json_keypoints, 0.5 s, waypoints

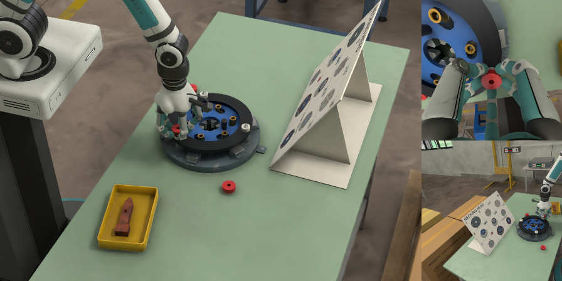R 435 56 890, 1 0 -100, -94 -35 0, 30, tips 0 -23 146, 22 -7 146, 13 18 146, -14 19 146, -22 -8 146. Base. Camera 963 -1196 2108, -24 69 -68, 95 31 -2
{"arm": {"points": [434.0, 56.2, 1010.1, 458.2, 64.7, 890.2, 411.2, 47.3, 890.0], "thumb": [0.0, -23.3, 145.8], "index": [22.0, -7.2, 146.0], "middle": [13.4, 18.2, 145.7], "ring": [-13.7, 18.8, 146.1], "little": [-22.2, -7.6, 146.2]}, "base": [0.0, 0.0, 0.000]}

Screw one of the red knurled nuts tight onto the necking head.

{"arm": {"points": [433.7, 56.6, 1010.0, 453.8, 76.0, 890.1, 414.7, 36.8, 890.0], "thumb": [0.0, -25.9, 145.9], "index": [24.7, -8.2, 145.9], "middle": [14.9, 20.0, 145.7], "ring": [-14.9, 21.5, 146.2], "little": [-24.9, -8.8, 146.2]}, "base": [-1.1, 0.5, 0.000]}
